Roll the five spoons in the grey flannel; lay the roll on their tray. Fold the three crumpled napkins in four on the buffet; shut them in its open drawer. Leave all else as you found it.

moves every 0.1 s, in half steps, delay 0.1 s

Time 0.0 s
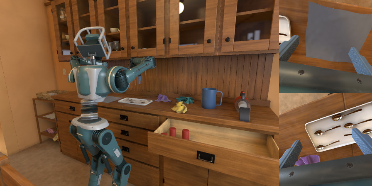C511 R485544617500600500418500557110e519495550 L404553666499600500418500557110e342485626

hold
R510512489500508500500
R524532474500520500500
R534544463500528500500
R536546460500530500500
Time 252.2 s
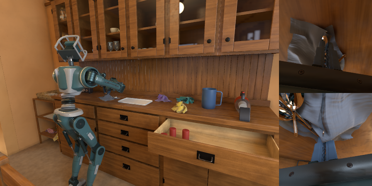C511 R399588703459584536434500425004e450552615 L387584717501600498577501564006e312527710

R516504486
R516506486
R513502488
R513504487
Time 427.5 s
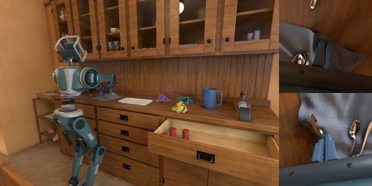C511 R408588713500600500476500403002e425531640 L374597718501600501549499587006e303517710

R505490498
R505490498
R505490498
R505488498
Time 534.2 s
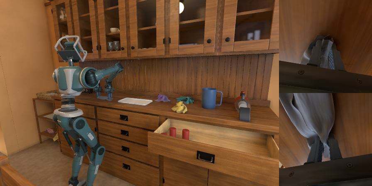C511 R410597679500600499557501582015e447505624 L369597707500600500557500582017e294537709

hold
R500502500
hold
R500504500500500500497 L500502500502500501496
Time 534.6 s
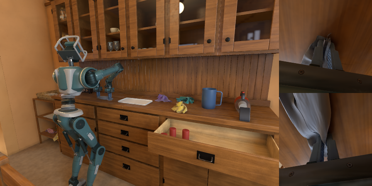C511 R410597679500600500557501582008e447505625 L369597707500600500557500582011e293537709

hold
R500504500500500500497 L500504500500500500497
hold
hold
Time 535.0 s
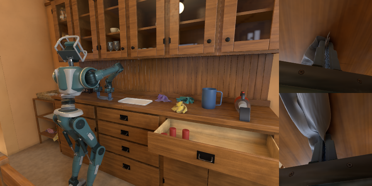C511 R410597679499600500557501582003e447505624 L369597707501600500557499582005e294537709

L499502502
R500502500
hold
hold
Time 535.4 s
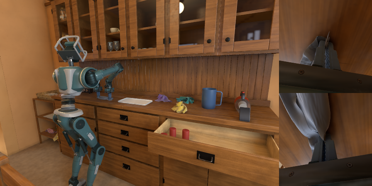C511 R410597679499600500557501582003e447505624 L369597707501600500557500582005e293537709

hold
R501500498 L499498502
R501494498 L499494502
R502490501 L499490502
R502488501 L500486500
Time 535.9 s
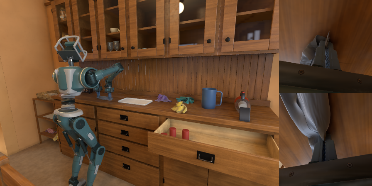C511 R410596679499600500557501582003e447505624 L369596707500600500557500582005e294536709

R503486499501500498500 L500486500
R501486498 L500486500499500502500
R500486500 L497486501
R500486500 L499486502
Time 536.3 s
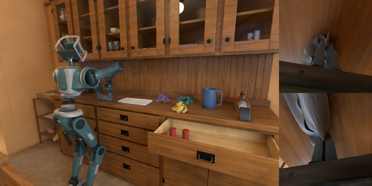C511 R410594679500600500557500582003e447503624 L369594707500600500557500582005e294535709

R500486500 L499486502
R501488498 L500488500
R503486499 L498488499
R503486499 L498486499
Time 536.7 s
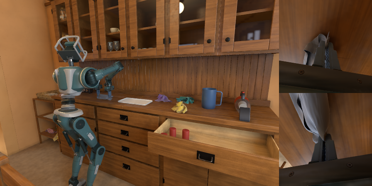C511 R410591679500600500557500582003e447502623 L369591707500600500557500582005e294534709

R500488500 L499486502
R501492498 L499490502
R503494499 L499494502
hold
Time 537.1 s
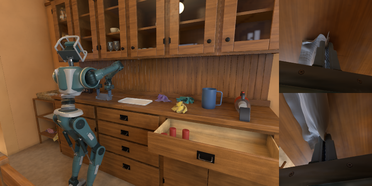C511 R410588679500600500557500582003e447500622 L369588707500600500557501582005e294533710

hold
hold
hold
hold
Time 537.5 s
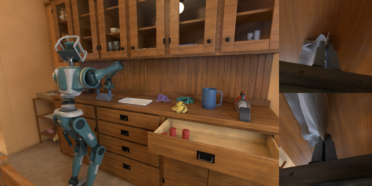C511 R410588679500600500557500582003e447500622 L369588707500600500557500582005e294533710

R500496500 L499494502
R502488501 L499488502
R502478501 L499478502
R504472502 L499472502
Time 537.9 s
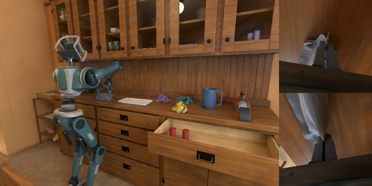C511 R410587679500600500557500582003e447500622 L369586707500600500557500582005e294532710

R502468501 L501470503502498501500
R501468503 L501468503
R504468502 L501468503
R504468502 L501470503
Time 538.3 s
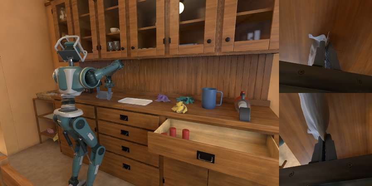C511 R411580680500600500557500582003e447497620 L369580708500600500556500583005e294530710

R502476501 L501476503
R502484501 L499482502
R502492501
R500496500
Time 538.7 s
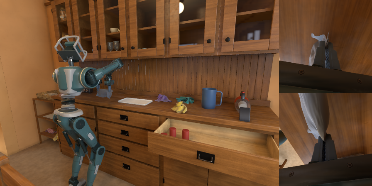C511 R411575680500600500557500582003e448495619 L369575708499600500556500583005e295528710

L500500500
hold
hold
hold
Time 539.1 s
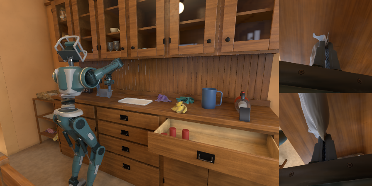C511 R411575680500600500557500582003e447495619 L369575708499600500556500583005e295528710

hold
hold
hold
hold
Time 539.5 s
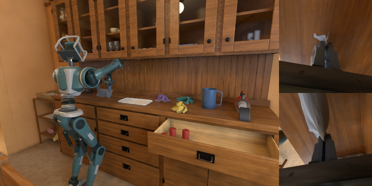C511 R411575680500600500557500582003e447495619 L369575708499600500556500583005e295528710

B500499500
hold
hold
B500499500
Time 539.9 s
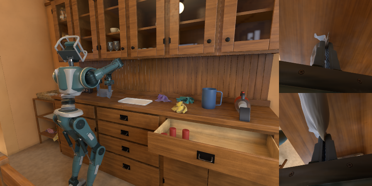C511 R411575680500600500557500582003e448495619 L369575708499600500556500583005e295528710

hold
B500498500
hold
B500497501
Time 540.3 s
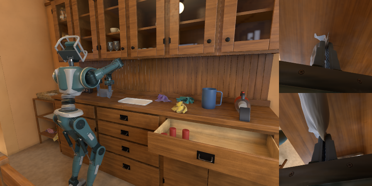C511 R412575680500600500557500582003e448495619 L370575708499600500556500583005e295528710

B500497501
B500497500
B501497500
B501496500
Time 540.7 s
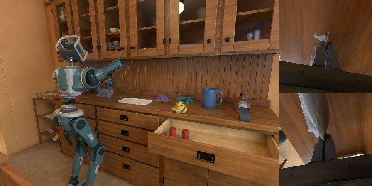C511 R412575679500600500557500582003e449495618 L371575707499600500556500583005e296528709

B500496501
B500496501
B500496500
B500495500
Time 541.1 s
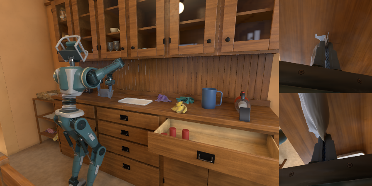C511 R414575678500600500556500583003e450495618 L372575706499600500556500583005e298528708

B500495501
B501495501
B501495500
B500495500
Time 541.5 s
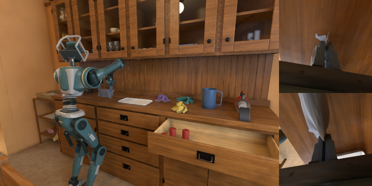C511 R415575677500600500556500583003e452495617 L373575705499600500556500583005e299528707

B500495501
B500495501
B500494501
B500494500
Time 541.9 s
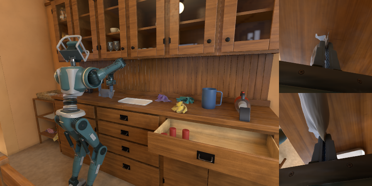C511 R417575676500600500556500583003e454495616 L375575704499600500556500583005e301528706

B501495500
B501495500
L499500502 B500495501
B500495501
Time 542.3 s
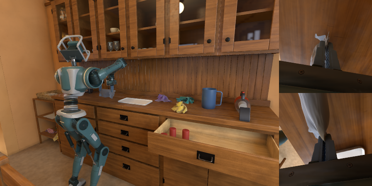C511 R419575675500600500556500583003e456495615 L377575703499600500556500583005e303528705

B500495501
B500494500
B500495500
B501495501
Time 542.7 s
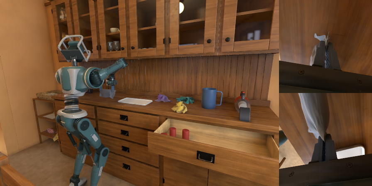C511 R421575674500600500556500583003e458495614 L379575702499600500555500583005e305528703

B501496501
B500496500
B500496500
B500496501
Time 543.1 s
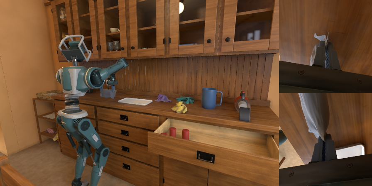C511 R423575673500600500556500583003e460495613 L380575701499600500555500583005e306528702

B500496501
B500497500
B500497500
B500497500
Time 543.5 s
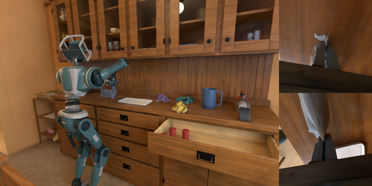C511 R424575673500600500556500583003e461495612 L382575700499600500555500583005e307528701

hold
B500498500
hold
B501498500
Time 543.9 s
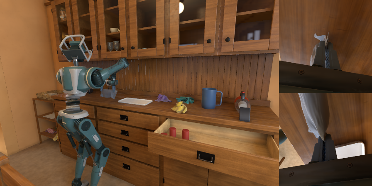C511 R425575672500600500556500583003e462495612 L382575700499600500555500583005e308528701

hold
hold
hold
hold
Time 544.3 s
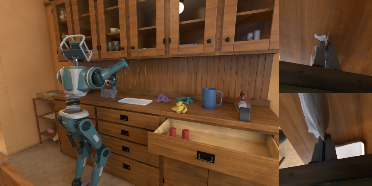C511 R425575672500600500556500583003e462495612 L383575700499600500555500583005e309528701

B500499501
hold
hold
B500499500
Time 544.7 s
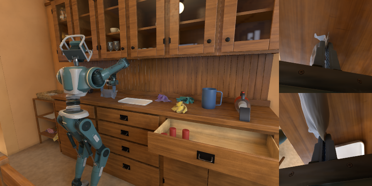C511 R425575672500600500556500583003e463495612 L383575699499600500555500584005e309528700

hold
B500498500
hold
B500498500
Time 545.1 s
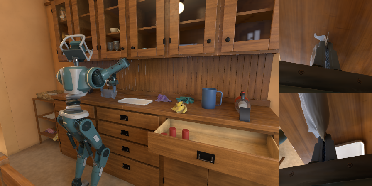C511 R426575672500600500556500583003e463495611 L383575699499600500555500583005e309528700

B500497500
B500497500
B500497500
B500496501
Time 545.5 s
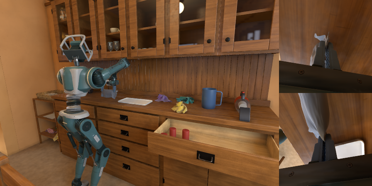C511 R426575671500600500556500583003e464495611 L384575699499600500555500583005e310528700

B500496501
B500496500
B500496500
B501495501
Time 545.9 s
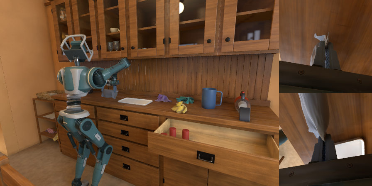C511 R428575670500600500555500583003e465495610 L386575698499600500555500584005e311528699

B501495501
B500495500
B500495500
B500495501
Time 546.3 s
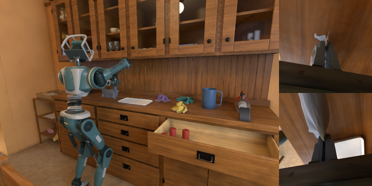C511 R430575669500600500555500583003e467495609 L387575697499600500555500584005e313528697

B500495501
B500495500
B501495500
B501494501
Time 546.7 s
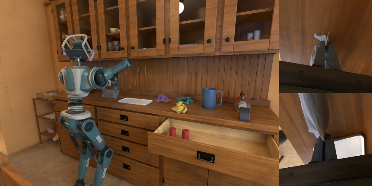C511 R431575668500600500555500583003e469495608 L389575696499600500555500584005e315528696

B500494501
B500495501
B500495500
B500495500
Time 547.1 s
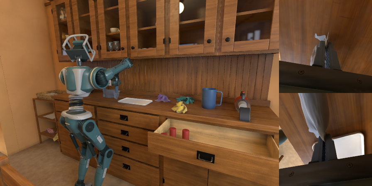C511 R433575667500600500555500584003e471495607 L391575694499600500554500584005e316528695

B500494501
B501495501
B501495501
B500495500
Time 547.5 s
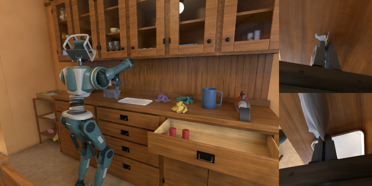C511 R435575666500600500555500584003e473495606 L393575693499600500554500584005e318528694

B500495500
B500496500
B500496501
B500496501
